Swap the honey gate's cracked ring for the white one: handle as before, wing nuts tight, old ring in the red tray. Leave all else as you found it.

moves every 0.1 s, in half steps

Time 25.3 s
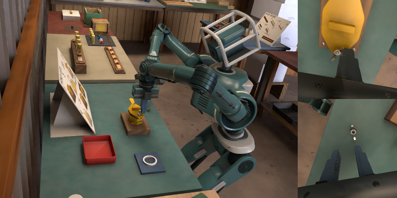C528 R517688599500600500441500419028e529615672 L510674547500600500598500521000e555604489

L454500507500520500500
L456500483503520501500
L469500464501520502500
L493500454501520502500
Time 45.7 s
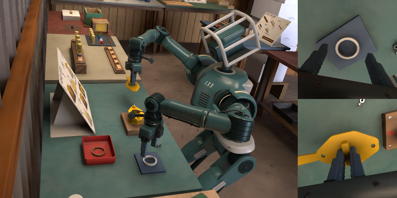C528 R496668601500600501527501404011e526618670 L519684488500600500550500587072e585626452

hold
hold
hold
L500518500
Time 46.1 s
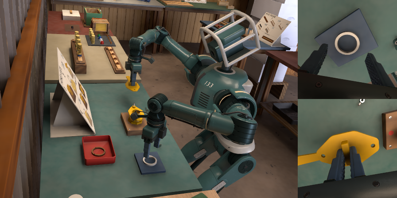C528 R496668601500600501527501404011e526618670 L520684487500600500550500587072e586627451

L500534500
L500542500
L500540500
L500534500
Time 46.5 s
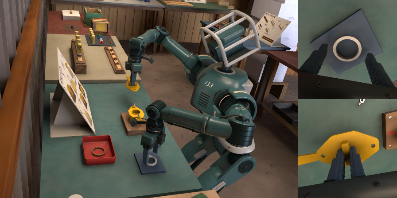C528 R496668601500600501527501404011e526618670 L520692487501600500550500587072e585630451

L500528500
L500516500
hold
hold
L500498500500500500460
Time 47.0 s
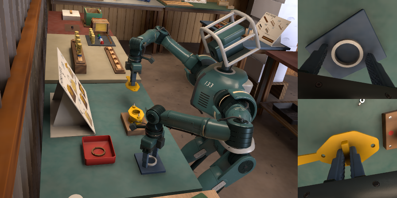C528 R496668601500600501527501404011e526618670 L520696487501600500550500587072e584631451

L500500500500500500460
L500500500500500500460
L500500500500500500460
L500500500500500500490
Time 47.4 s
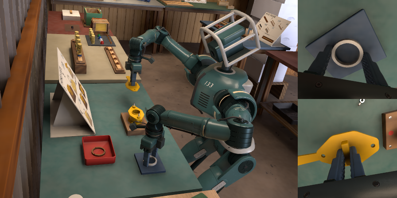C528 R496668601500600501527501404011e526618670 L520696487501600500550500586056e584631451

L500500500500500500490
L500500500500500500490
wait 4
L500474500501500502500
L500444500
L499418503
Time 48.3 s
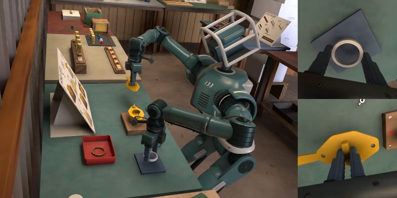C528 R496668601500600501527501404011e526618670 L520688487500600500550500587056e586630451

L496408508
L493412528
L486426553e470450529
L480452579
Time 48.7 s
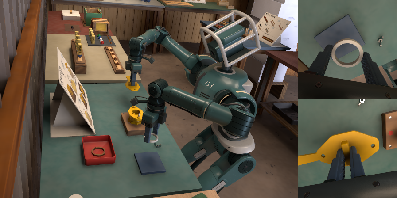C528 R496668601500600501527501404011e526618670 L518671495500600500550500587056e583622454

L478478592
L476496597
L475500599
L475500599
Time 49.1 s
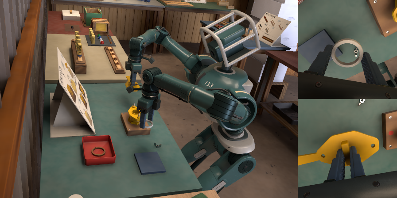C528 R496668601500600501527501404011e526618670 L513669517500600500550500586056e570615464

L475500601e441472564
L475500599
L475500599
L474500598501500502500
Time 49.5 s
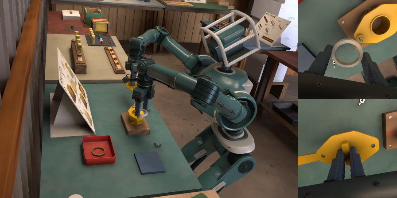C528 R496668601500600501527501404011e526618670 L507670538500600500550500586056e557610479

L475500595
L480500585
L484500566
L491500537
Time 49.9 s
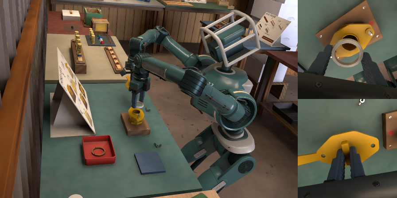C528 R496668601500600501527501404011e526618670 L503670555500600500550500586056e548609493

L496500512
hold
hold
L502524499e498502501
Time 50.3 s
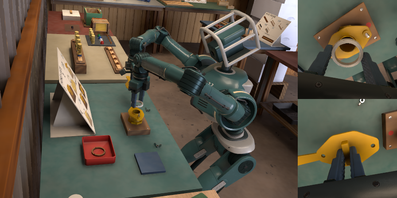C528 R496668601500600501527501404011e526618670 L503670555499600501550500587056e548609494

L501546497497500499500
L501546497
L500532500
L500524500
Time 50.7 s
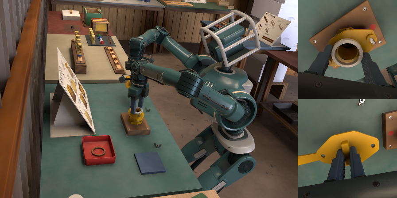C528 R496668601500600501527501404011e526618670 L503678555500600499550501587056e546612494

L500520500
L500512500
hold
hold
L500502500500500500512
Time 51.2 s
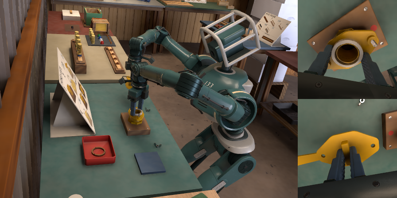C528 R496668601500600501527501404011e526618670 L503681555500600499550500586056e545613494

hold
hold
hold
L500492500
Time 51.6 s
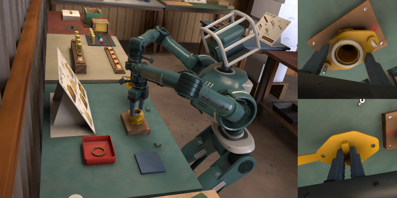C528 R496668601500600501527501404011e526618670 L503681555500600499550500586068e545613494

L500480500
L500466500
L500458500
L504458494
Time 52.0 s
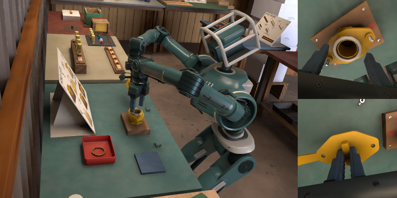C528 R496668601500600501527501404011e526618670 L503676555500600499550500587068e547611494

L511460482
R503500484 L525470462500498500500
R507500459497500499500 L540484438500494500500
R510500431e483486449 L550494422502490499460e555492426
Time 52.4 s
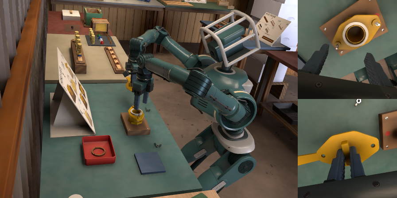C528 R497668597500600500527500404011e525617667 L508668547500600499548501587068e553608487

R514500411e478482427 L554498416500486500500
R515500402e477482415 L557500418499486498500
R517502399e481488412 L555500418499486498500
R517502399e486492410 L553506419499486498500
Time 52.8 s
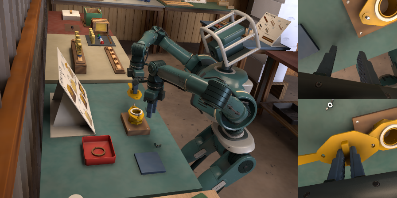C528 R500668577501600500527500404011e520614650 L520668529500600500539500592035e567608470

R516502397e491496406 L552514421500486500500
R515500406 L543536433500486500500
R514500422 L530564456499488498500
R507500447 L516578478499492498500
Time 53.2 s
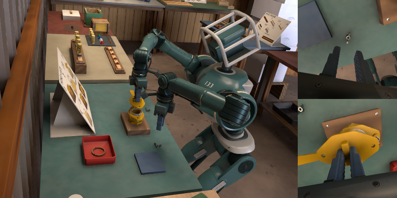C528 R503668559501600500527500404011e519613631 L528674516499600500531500595028e579616459

R502502476 L506572492
R501500496 L501548497
L501522502
hold
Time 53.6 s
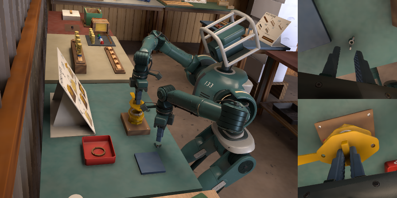C528 R504669554501600499527499404011e519614628 L530687514500600500529500596028e577620457

hold
hold
R498510501501500502500
R499520503
R499526503
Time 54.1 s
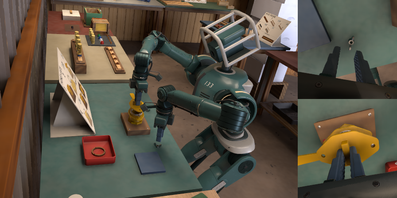C528 R504671554500600500527500404011e519614629 L530687514500600500529500596028e577620457

R498524501502500499500
R500520500
R500518500
R500518500
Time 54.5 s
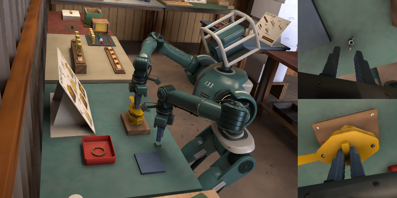C528 R504675554500600501527501404011e518616628 L530687514500600500529500596028e577620457

R500516500
hold
hold
R500502500500500500517 L497518505
